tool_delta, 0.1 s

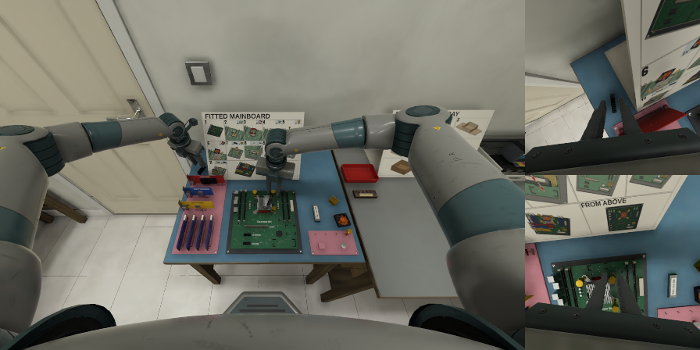R 45 649 422, 0 100 0, 97 0 -25, 25. L -294 666 584, 7 98 20, 94 0 -35, 29. Base. Head 0 52. Camera 722, 0 79 61, 100 0 0

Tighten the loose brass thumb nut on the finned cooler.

R500500500 L500500500500500500500
